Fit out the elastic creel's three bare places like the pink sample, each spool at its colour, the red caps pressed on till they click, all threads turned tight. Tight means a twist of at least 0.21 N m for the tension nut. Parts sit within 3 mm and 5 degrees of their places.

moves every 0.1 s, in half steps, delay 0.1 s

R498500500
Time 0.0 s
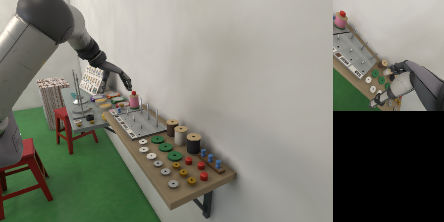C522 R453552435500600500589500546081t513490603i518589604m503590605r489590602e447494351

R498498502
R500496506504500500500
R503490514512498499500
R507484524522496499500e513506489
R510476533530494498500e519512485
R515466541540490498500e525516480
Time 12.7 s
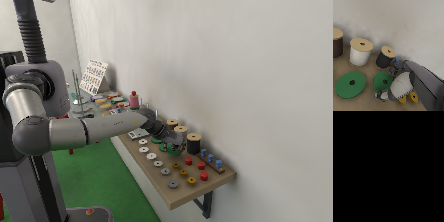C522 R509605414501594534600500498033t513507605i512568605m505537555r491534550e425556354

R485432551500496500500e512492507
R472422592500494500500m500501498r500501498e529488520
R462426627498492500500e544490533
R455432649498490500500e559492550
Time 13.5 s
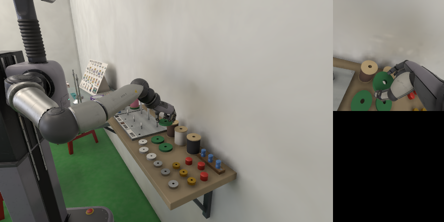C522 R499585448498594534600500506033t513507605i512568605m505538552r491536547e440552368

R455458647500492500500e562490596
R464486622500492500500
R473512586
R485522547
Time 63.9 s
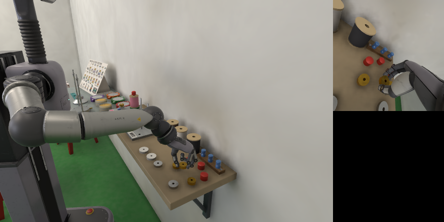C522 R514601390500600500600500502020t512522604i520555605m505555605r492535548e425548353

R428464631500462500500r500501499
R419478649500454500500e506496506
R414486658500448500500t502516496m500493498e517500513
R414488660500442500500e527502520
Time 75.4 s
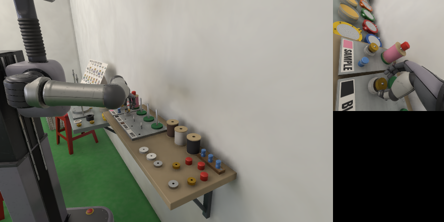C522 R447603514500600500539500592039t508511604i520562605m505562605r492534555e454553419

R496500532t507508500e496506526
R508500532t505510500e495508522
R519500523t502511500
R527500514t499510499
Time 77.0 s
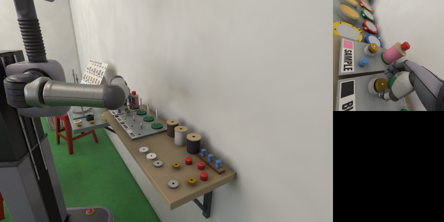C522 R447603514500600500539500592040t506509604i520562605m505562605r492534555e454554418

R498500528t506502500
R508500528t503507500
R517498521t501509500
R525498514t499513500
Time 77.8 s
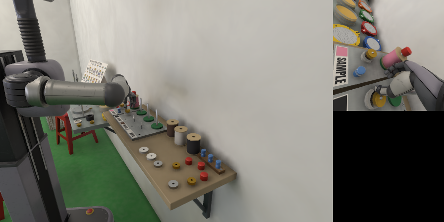C522 R449603519500600500539500592029t520521604i520562605m505562605r492534555e453553423

R512502469t489498500
Rt490493501
Rt490487502
Rt494484502
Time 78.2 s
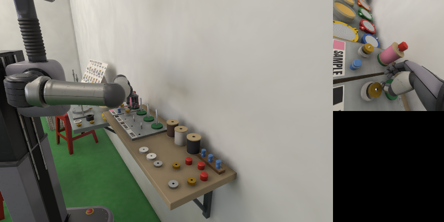C522 R452602516500600500539500592020t511529602i520562605m505562605r492534555e454553420

Rt497483502
Rt499483502
Rt502485501
R498496500t504491501
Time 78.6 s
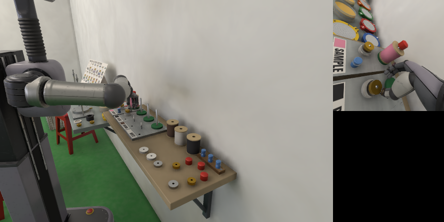C522 R452603515500600500539500592034t506516604i520562605m505562605r492534555e454553419

R506482508t506495501
R511468511500498500500t506499501e500488506
R485466491500488500500t506503500e503488484
R456478465500472500500t506506500e504496462
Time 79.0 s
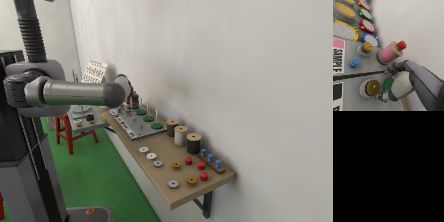C522 R453601516500600500539500592043t509506605i520562605m505562605r492534555e454552420

R453496459500448500500t502507500e503502456
R468508472500424500500t500506500e502508464
R487520489500406500500e498524492
R496524500500394500500e495536510
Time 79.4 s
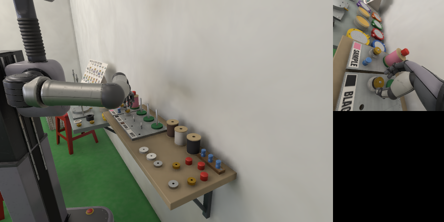C522 R447599511500600499516501599036t514513605i520562605m505562605r492534555e454551414

R500520502502392500500e492542529
R498514502502398500500e490538541
R498506502502416500500
R496502502502438500500
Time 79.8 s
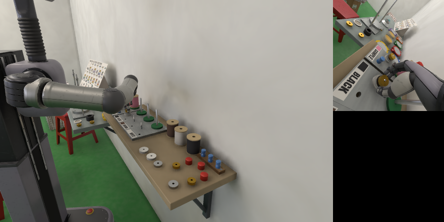C522 R447602511500600499460501592034t513515605i520562605m505562605r492534555e453557417

R498500502502462500500
R498498500
hold
R498498500500498500500
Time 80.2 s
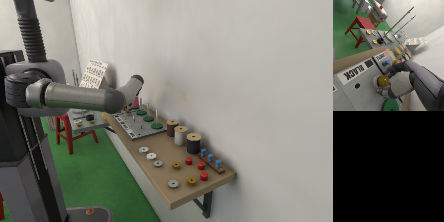C522 R447603511500600500436500577034t513515605i520562605m505562605r492534555e452559422

hold
hold
R500500500500504500500t500505500i499496500m501495500
R498500498500506500500
Rt500505500i500496500
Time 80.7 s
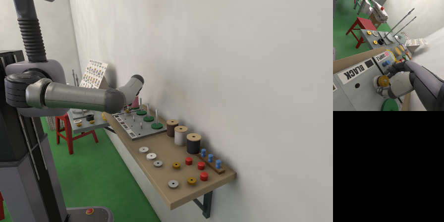C522 R447603511500600500436500577031t513517605i520561605m505560605r492534555e452559422

Rt500505500i500496500m500495500
Rt500505499i500496500m500495500
Rt500503500i500496500m500495500
Rt499500500i500496501m500501500
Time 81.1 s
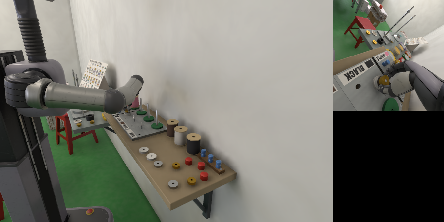C522 R446603511500600500437500578022t513521605i520556605m506556606r492534555e452559421

R500500500500506500500t500506499i500498500m499497499
R500500500500526500500t501519494i499494498m499491496r500500498
R500500500500548498500t503529489i498489495m499486494
R500498500500566498500t502522492i498491496m500488495r500500497e508480463
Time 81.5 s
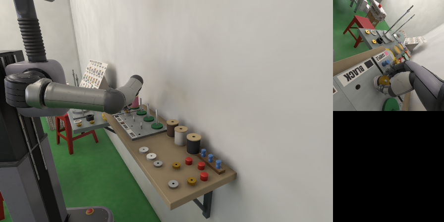C522 R446603511500600500440500580021t513522605i520555606m505556605r492534555e452559420

R500498502500574500500t502522492i498490497m500487495
R500498502500578500500t503523492r500500498
R500498502500580500500t503524491i498489497m499486494r500500498e505470480
R500498500500580500500t504527489i498487496m498484494r500500498
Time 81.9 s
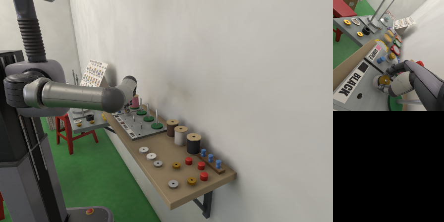C522 R446603511501600500475501597019t512523604i520554605m506556605r492534552e454555415

R502498500502576500500t505530487i498486495m498483492r500500498
R502498500502556500500r500500498
Rr500501498
Rt507530487m500482492r500501498
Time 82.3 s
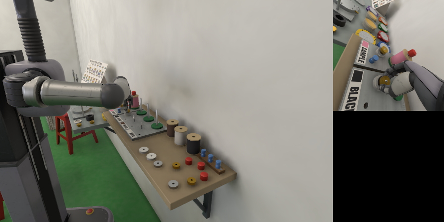C522 R446603511500600500517500599018t510524604i520553605m504556605r492534549e454551414

hold
hold
Rt508530487r500501499
R502498500498514500500e500506502
R502498500498540500500
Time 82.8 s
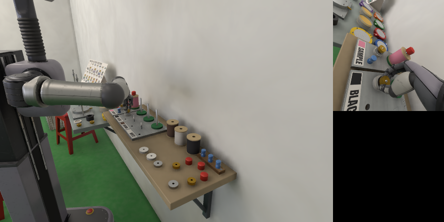C522 R446603511500600500520500598018t510524604i520553605m506556606r492535548e454551414

R502498500500564500500e497512522
R502498500500578500500
R502498500500570500500
R502498498500548500500t510530487
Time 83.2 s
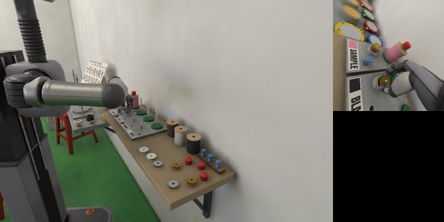C522 R446603511500600500550500587018t510524604i520553605m506556606r492536547e454552418

R504498498
hold
hold
Rt512531486
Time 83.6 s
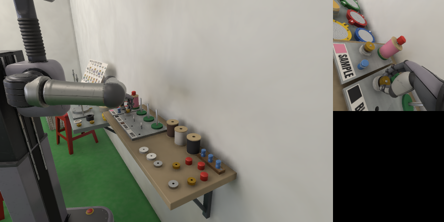C522 R446603511500600500562500579018t509524604i520552605m506556606r492536547e454552420

R504498498500506500500
R504498498500526500500
R504500498498548500500e494508532
R504500498498568500500
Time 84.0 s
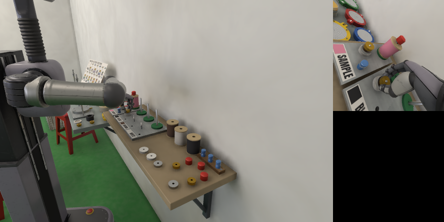C522 R446603511500600500564499577018t510524604i520552605m506556606r492536547e453552420

R502498496498572500500
R502498496500556500500t512531486m498481491
hold
hold
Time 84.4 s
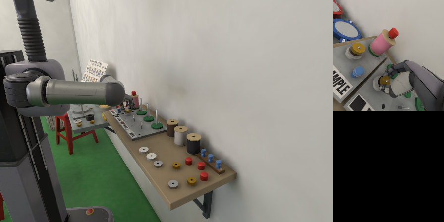C522 R446603511500600500587500549018t509524604i521552605m504556606r492536547e452554428

hold
Rt515530486i496487495
hold
R504498496t508516495i498493498m501491497
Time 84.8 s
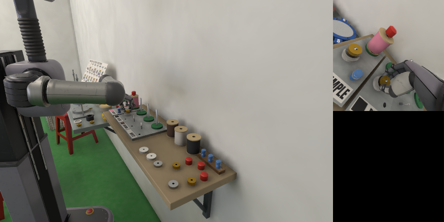C522 R446603511500600501589500546017t510524604i521552605m503556605r492536547e452554428

Rt499500500i501500500m500499500
R504496496t499499500i500501500m500501500e500506498
Rt500498500i500503500m500503500
R502488496t501497500i499503500m500504500
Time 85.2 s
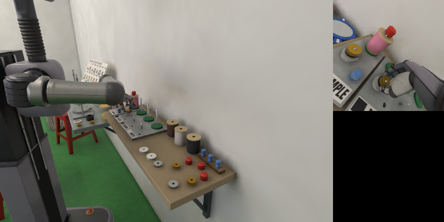C522 R446603511500600501589499546021t509522604i522554605m503556606r492536547e452554428

R500470496t501493500i500507500m500508500r500499502
R506454476498502500500t502484500i499516500m501515500r500499504
R518446441498504500500t502487500i499514500m502511500r500498505e514476441
R534456400500506500500t502492500r500499505e516480401
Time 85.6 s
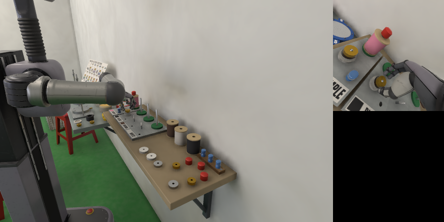C522 R447599510500600500589500545036t510515605i522562605m503564606r492535549e452552427

R546474369500508500500i499503500r500499505e512488367
R551490351500510500500t501500500m501500499e501492348
R552500344500510500500e486496335
R552502342498512500500e470500334
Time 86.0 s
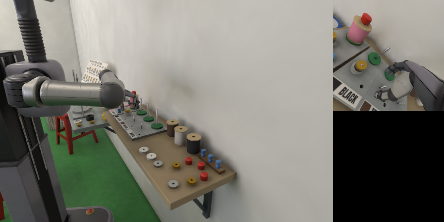C522 R455594489500600500591500541051t512507605i520571605m505571605r492534555e454550402

R552504342498512500500e452500339
R552504342498512500500e436496342
R552506344498512500500e423494351
R552506344500512500500e407492355
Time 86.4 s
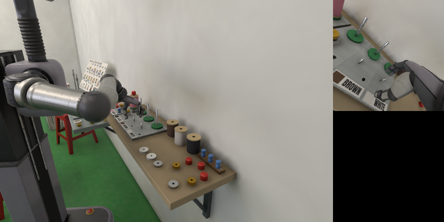C522 R463594466500600500594500535051t512507605i520571605m505571605r492534555e448550382

R554504344500512500500e396494368
R553514346500512500500
R549530355498510500500
R541548381498508500500
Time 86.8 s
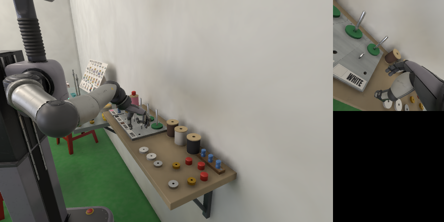C522 R473596438500600500596500529051t512507605i520571605m505571605r492534555e429549356

R527562420
R515558457500504500500
R505540482
R502520496
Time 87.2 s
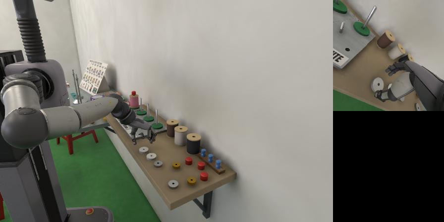C522 R478604425500600500597500526051t512507605i520571605m505571605r492534555e423550351

hold
hold
hold
hold
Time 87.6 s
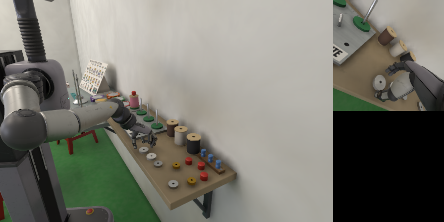C522 R478607424500600500597500525051t512507605i520571605m505571605r492534555e422551351

hold
hold
R498498504
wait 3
R500514502t500504500i500496500m500496500
R500528502t500505500i500495500m500495500
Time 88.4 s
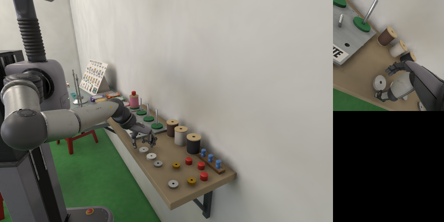C522 R478607425500600500597500525050t512508605i520571605m505570605r492534555e422551351

R498530502i500495500
R500520502t500505500i500495500m500495500
Rt500504500i500495500m500495500
Rt500504500i500495500
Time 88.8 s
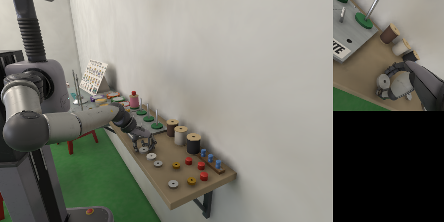C522 R478611425500600500597500525040t512513605i520565605m505565605r492534555e423552352

Rt500504500i500495500m500496500
Rt500504500i500495500m500496500
Rt500505500i500494500m500496500
Rt500501500i500494500m500501500
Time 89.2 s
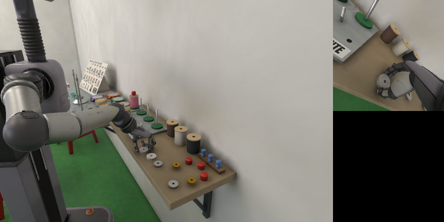C522 R478611425500600500597500525033t512514605i520560606m505560605r492534555e423552352

R498494502i499496500m500501500
R498484502t501507499i499497499m500497499
R498470502t501514497i499494498m500494498r500500498
R500458502i499495498
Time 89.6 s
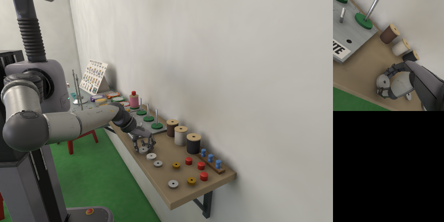C522 R478609425500600500597500525031t512516605i520558606m505560605r492534555e423551352

R498464502i499494499m500494499r500500497
hold
Rr500500498
R500496502t501511498i499493498r500500498
